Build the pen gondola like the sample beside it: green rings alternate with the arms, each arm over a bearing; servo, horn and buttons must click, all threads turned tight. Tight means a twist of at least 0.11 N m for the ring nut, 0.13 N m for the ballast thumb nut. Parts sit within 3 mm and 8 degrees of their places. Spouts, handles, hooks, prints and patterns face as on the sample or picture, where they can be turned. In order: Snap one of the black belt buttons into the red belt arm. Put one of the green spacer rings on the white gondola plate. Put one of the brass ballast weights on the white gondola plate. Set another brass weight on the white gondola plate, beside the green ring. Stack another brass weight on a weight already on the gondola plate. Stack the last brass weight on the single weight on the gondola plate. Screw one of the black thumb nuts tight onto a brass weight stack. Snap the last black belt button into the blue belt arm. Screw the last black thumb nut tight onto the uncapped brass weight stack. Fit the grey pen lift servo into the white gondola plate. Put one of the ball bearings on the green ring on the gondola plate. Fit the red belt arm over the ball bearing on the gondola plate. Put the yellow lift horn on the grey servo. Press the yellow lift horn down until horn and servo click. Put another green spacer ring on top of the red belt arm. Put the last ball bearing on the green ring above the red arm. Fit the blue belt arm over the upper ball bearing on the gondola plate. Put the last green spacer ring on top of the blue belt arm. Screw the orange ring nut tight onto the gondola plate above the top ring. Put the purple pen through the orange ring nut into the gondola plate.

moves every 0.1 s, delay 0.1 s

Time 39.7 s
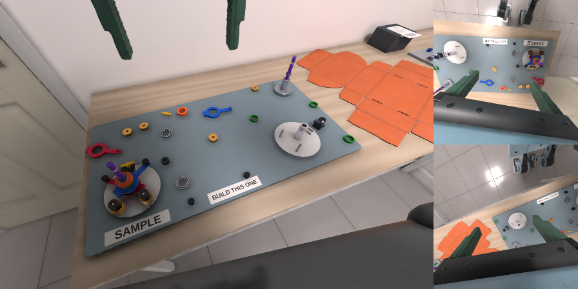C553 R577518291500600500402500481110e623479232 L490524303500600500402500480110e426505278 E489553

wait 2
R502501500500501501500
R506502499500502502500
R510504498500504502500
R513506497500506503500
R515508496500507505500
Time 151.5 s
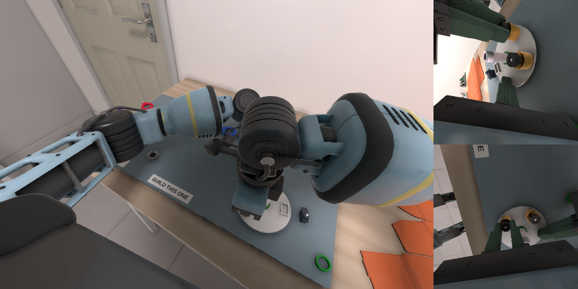C547 R517593290501600500552499585019e590545267 L536596304533556424478583552000e446567318 E522547

R500501501500556500500 L500503501
R500501501500556500500e500498500 L500504500
R500501501500555500500 L500505500
R500501501500555500500
R500501501500553500500
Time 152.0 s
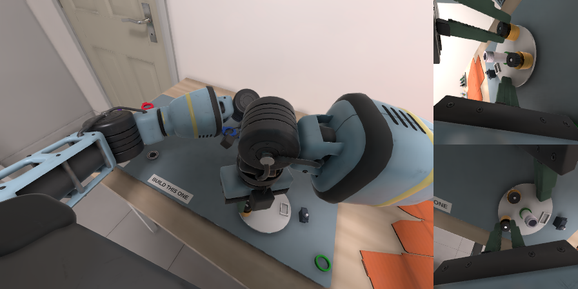C547 R517593290501600500600499499019e590545267 L536597304533556424478583552000e446567318 E522547

R500501501500541500500
R500501501500528500500
R500501501500523500500
R500501500500520500500
R500501500500513500500
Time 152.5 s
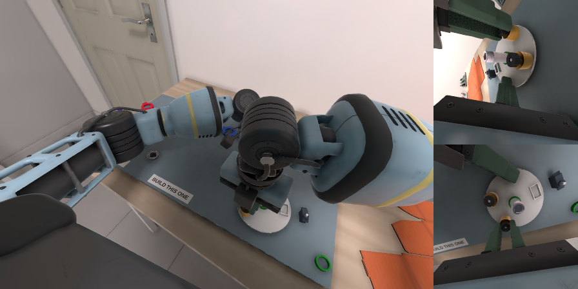C547 R517593291501600500580499440019e590546267 L536597304533556424478583552000e446567318 E522547

hold
hold
R500500501500500500510 L500501501
R500500501500500500508 L500497501
L498494505
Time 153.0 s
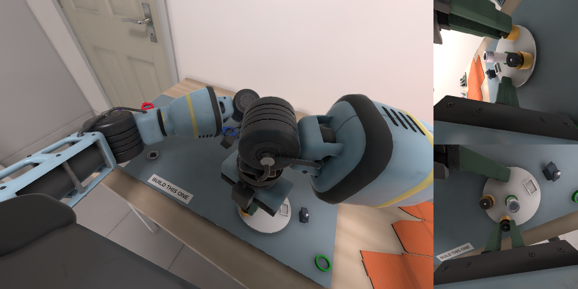C547 R517593290501600500575499434027e590546267 L536596304533556424478583552000e446567318 E522547

R500499500 L495491510501500500500e497491503
L487490517508503499500e493483506
R501497500500499500500 L478489524515506498540
R507486499500496500500 L469490532518508498540
R516475498500491500500 L463492537518509498540
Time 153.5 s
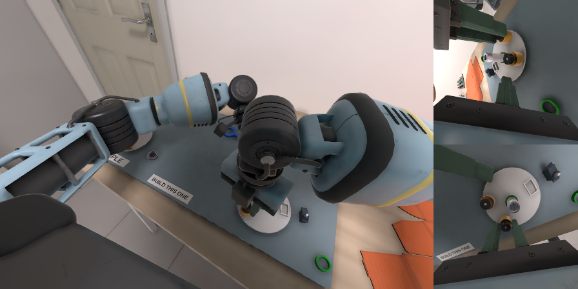C547 R517592290501600500576499435026e591544267 L528591313530567432482574565011e440558321 E522547

R532477497500487500500 L461495540518509499527e478479504
R547486496500483500500 L460497541518510500500
R555496496500482500500 L460498541518510500500
R553505496500482500500 L461499540517510500500
R541513496500482499500 L460499541517511501500
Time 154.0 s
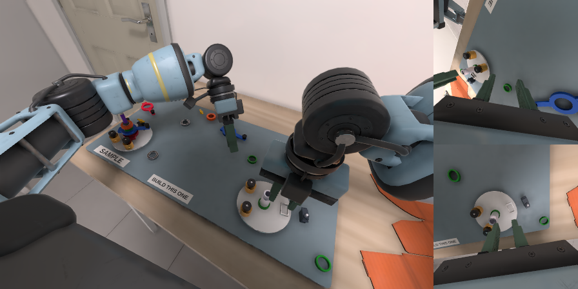C547 R539584289501600501591500459026e609543254 L507589334521586453497548587045e428550322 E522547

R528517497500483499500 L460500542517511502500e483486499
R514513499499489499500 L460501542517511503500e484486499
L460502541517512503500e483490498
Re500497500 L459505541516512504500e483494497
L461506540516512504500e485495497
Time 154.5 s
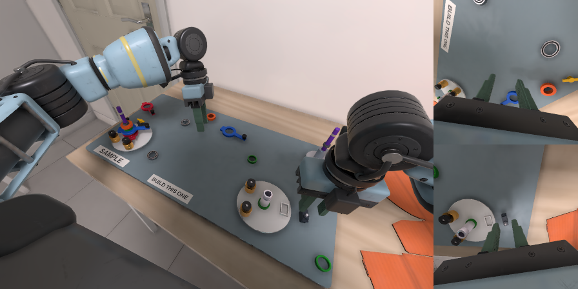C547 R549589288502600500597498478026e614545249 L485589357509597479516520597045e419544321 E522547

L468510533516512505500e486497497
L478513524514511505500
L488509513509507504500
hold
hold
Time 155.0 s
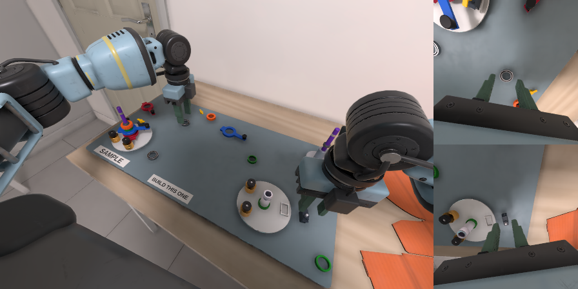C547 R549590288502600500597498478026e615545249 L472594370499600500532500595045e414544319 E522547

hold
R500504500500501501500
R499509500
R500514499
R500517499
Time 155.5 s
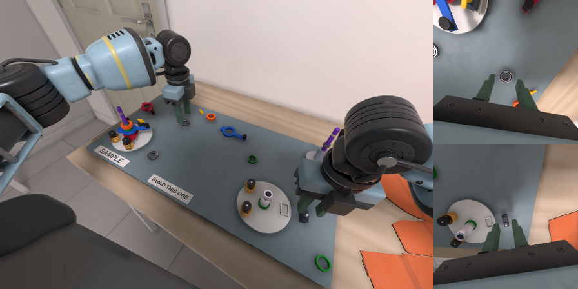C547 R549593288501600500597499477026e615547249 L472594370499600500532500595045e414544319 E522547

R500516500
R500512500501500500482
R500507500
R500502500
hold
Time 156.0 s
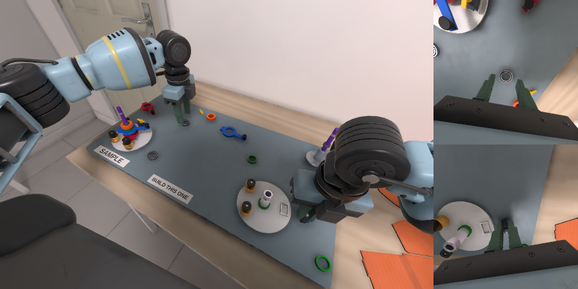C547 R549598288501600501597499477011e615550248 L472594370499600500532500595045e414544320 E522547

R500499500500500500495
hold
R499498501
R494487503500502500500
R486477505500503500500
R478482507500504500500
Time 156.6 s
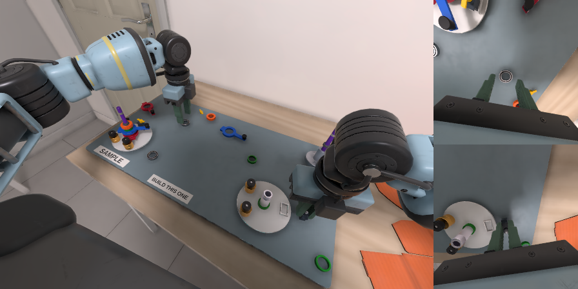C547 R546593289501600501597499474011e613547251 L472594370499600500532500595045e414544320 E522547

R475494508499504500500
R483500506
hold
hold
hold
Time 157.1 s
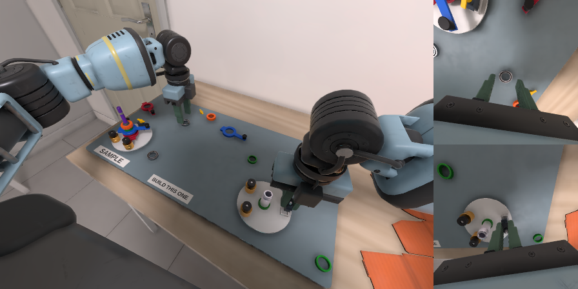C547 R539591291501600500596499471011e607547256 L472594370499600500532500595045e414544320 E522547

R499504500 L500507500501500499500
R499507500500499501500 L500513500
R499509500 L500515500
R500508500 L501513500500501500481
R500506500 L501509500
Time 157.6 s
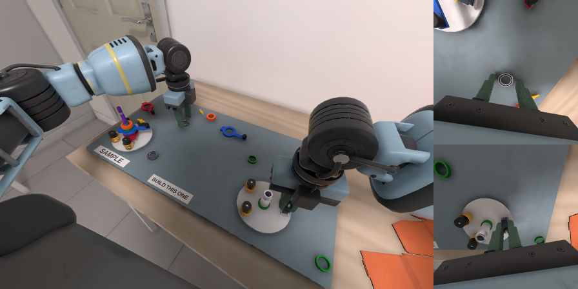C547 R539595291500600500596500472011e607549256 L472599370500600501532499595038e414547319 E522547

R500504500 L500502500
hold
hold
L500500500500500500493
hold
L500500500500500500504
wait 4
R500501500500500500510 L503485496
R500501500500500500508 L508470489
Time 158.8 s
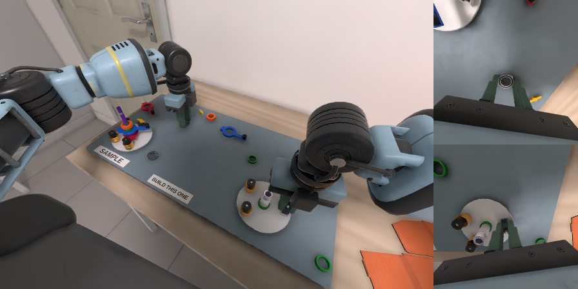C547 R539596291500600500596500472012e607549255 L472600369500600501533499595031e414546319 E522547

L517466477500501500500
L525472466500502500500e503487501
L530478459e507488502
R500498500 L532483457499501500500e509492502
R501485500 L533488456499502500500e513496503
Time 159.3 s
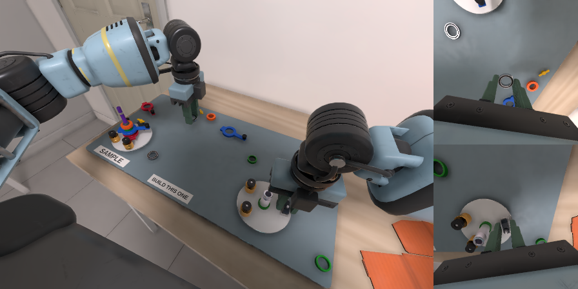C547 R539596291500600500596500472019e607549255 L484584354500600502534498594031e416540320 E522547

R503470501500499500500e501480501 L533491455e517496503
R514463508500498500500 L533492455500502500500
R526466515500497500520 L533494455
R536475521500496500500 L533496455499501500500
R541484525500496499500e513482487 L533497455499502500500
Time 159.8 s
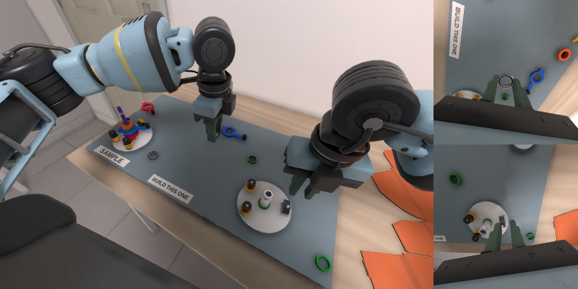C547 R547580296500600500597500475029e611540253 L502580329500600502537498593031e428538322 E522547

R544492527501496499500e512483487 L533498455e534495501
R543498526501496500500 L533499455500501500500e537493499
R535506521501496500500 L534501456500502499500e537497498
R526512515500497499500 L532505457e539500496
R513508508500498499500 L526506463499501500500
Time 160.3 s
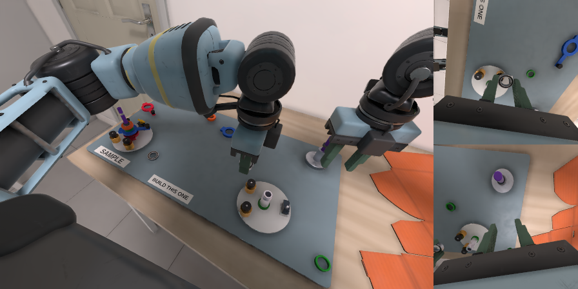C547 R567579308501600501598500483039e615537248 L520580305501600502540498592031e448536322 E522547

R504501502 L520507472500501500500
L511507485500501500500
hold
hold
hold
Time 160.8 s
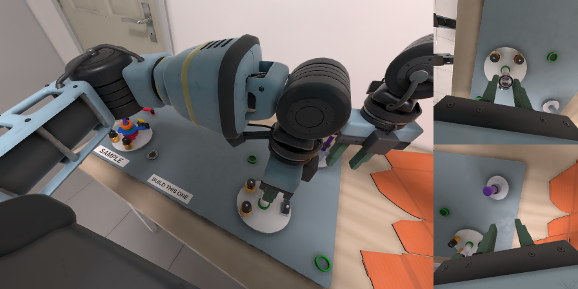C547 R570580310501600501599499484039e615537248 L528582295500600502541498591031e456537320 E522547

hold
hold
L500503499
L501506499499500500500
L501508499
L500509500
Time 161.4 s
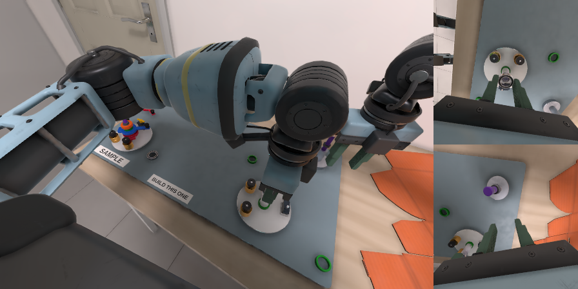C547 R570580310501600501599499484039e615537248 L528584295501600501541499591031e456539320 E522547

L500509499
L500510500
L500514500
L500517500
L500516500
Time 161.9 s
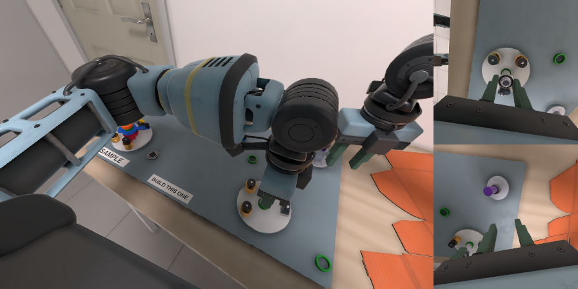C547 R570580310501600501599499484039e615537248 L528590295500600501541499591031e456543320 E522547

L500514500
L500510500
L500506500500500500510
L500502500500500500508
L500500500
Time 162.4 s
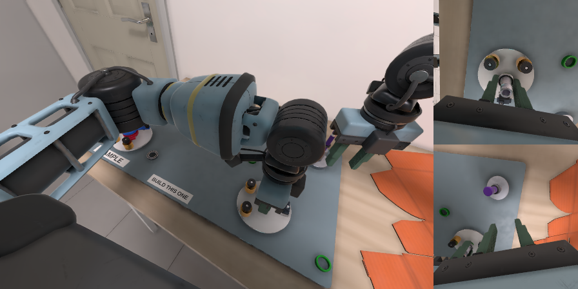C547 R570580310501600501599499484039e615537248 L528596295500600501541499591041e456546320 E522547

L500499500
hold
hold
L500497500
L500483500
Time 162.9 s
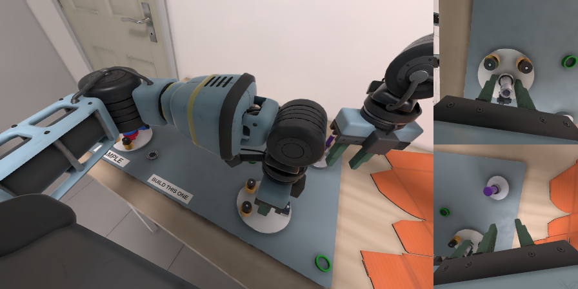C547 R570580310501600501599499484039e615537248 L528595295500600501541499591039e456545320 E522547

L498469502e500480500
L489468512
L477475524500500500520
L468487533
L463496538
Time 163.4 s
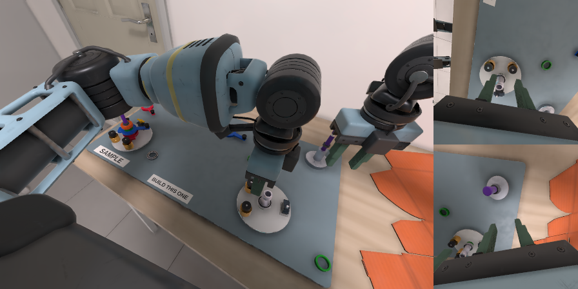C547 R570580310501600501599499484039e615537248 L519582304501600501541499591053e445538322 E522547

L462501540
L462502540e458500499
L461503540
L461503541
L462504541
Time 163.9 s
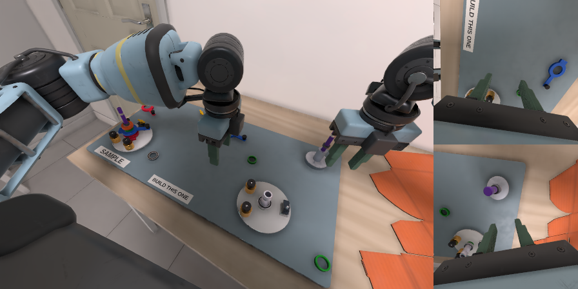C547 R570581310501600501599499484039e615538248 L498584326501600500541499591059e422541321 E522547

L462503541
L461504540
L461504540e473500492
L462504540e479498493
L462504540
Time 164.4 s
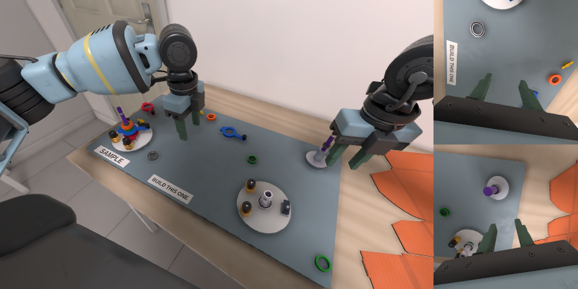C547 R570580310501600501599499484039e615537248 L477585347500600500541500591059e407541317 E522547

L462504541
L462506541
L462505540501501500500
L462506540
L462507540e501498501
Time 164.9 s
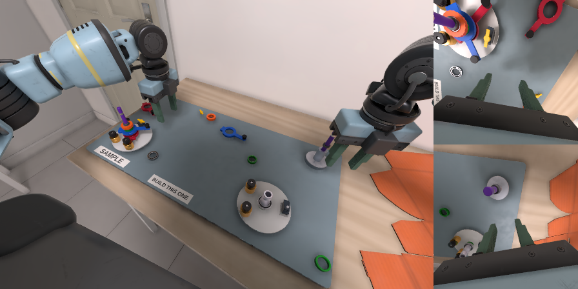C547 R570581310501600501599499484039e615538248 L456588369501600500542499591059e402543315 E522547

L462507540
L462507541
L463509540
L469510533
L477510525
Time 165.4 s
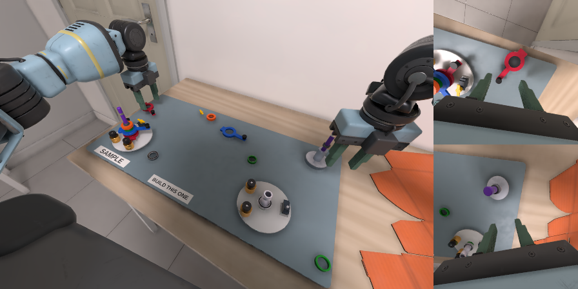C547 R570581310501600501599499484039e615538248 L436593389501600500542500591059e408543318 E522547

R500500500 L488506514501500501500
hold
hold
hold
L500505500500497500500
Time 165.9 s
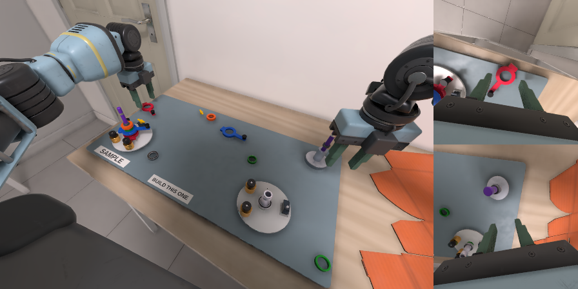C547 R570581310501600501599499484039e615538248 L433594393500600501542499591059e411544319 E522547

L499511500500495500500
L499514500500496500500
L500514500500498500475
L500509500
hold
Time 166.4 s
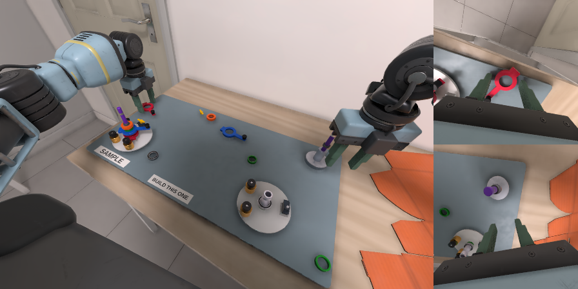C547 R570581310501600501599499484039e615538248 L432600393500600500537500593045e411547319 E522547

L500499500
hold
hold
L501497499
L504486496500496500500
L509473491500492500500e491486498
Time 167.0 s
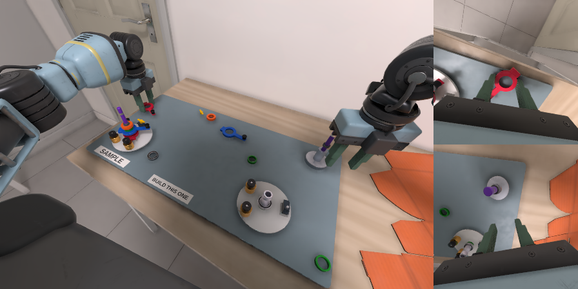C547 R570581310501600501599499484039e615538248 L433599393500600500536500593044e410546318 E522547

L520470480500488500500
L529475469500485500500
L534481464500483500500
L536486462499483500500
L538490462499483499500
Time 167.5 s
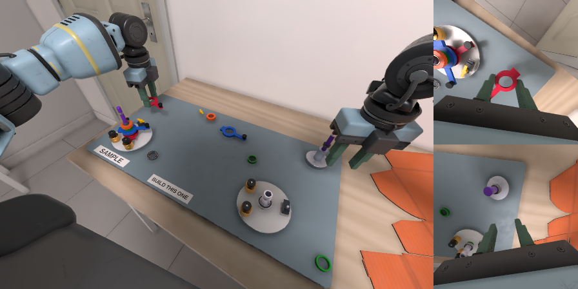C547 R570580310501600501599499484039e615537248 L446586379499600502511498599044e402541315 E522547

L539492461499483499500e498496499
L538493460499483500500
L538493461499484500500
L538494461499484499500
L538496461499483499500
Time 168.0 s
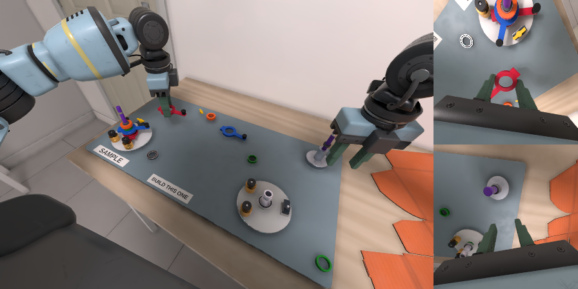C547 R570580310501600501599499484039e615537248 L466581358499600501480499598044e404539316 E522547

L538497461499483500500e516498506
L538497461499483500500e520497507
L537497461499483500500e522496507
L537498460499483500500e525497507
L538498461500483500500e528497507
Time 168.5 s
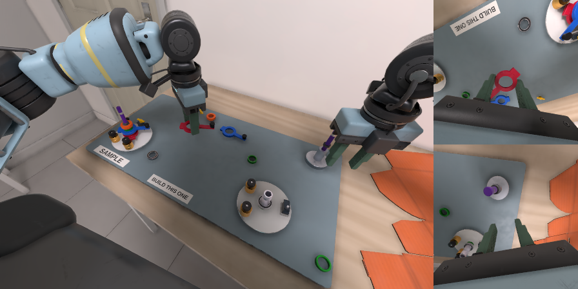C547 R570580310501600501599499484039e615537248 L487579337499600500451499587044e415538320 E522547

L538499461500483500500e530496506
L537500461500483500500
L537500461500483499500
L537501461499484499500
L538501462499484500500
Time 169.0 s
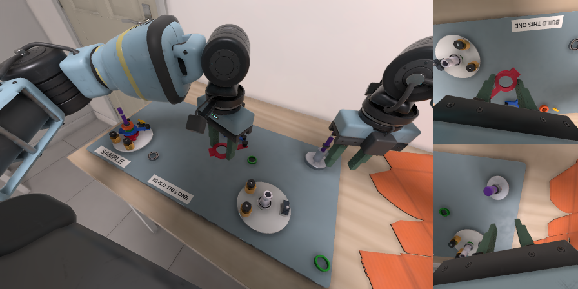C547 R570581310501600501599499484039e615538248 L507580316500600501426499567044e434538323 E522547

L537503462500483500500e543495498
L536504463500483500500
L530505468500483500500
L523506476500484499500
L512505487500490499500
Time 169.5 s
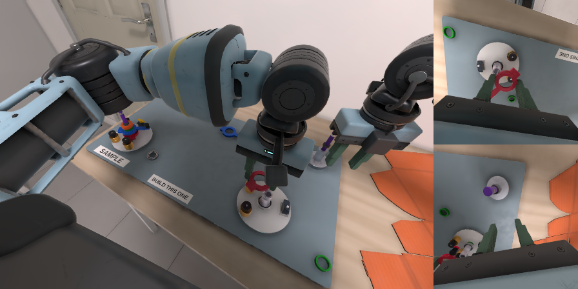C547 R570580310501600501599499484039e615537248 L526581297499600500409499542044e455536320 E522547

hold
hold
hold
L500507501
L500514501
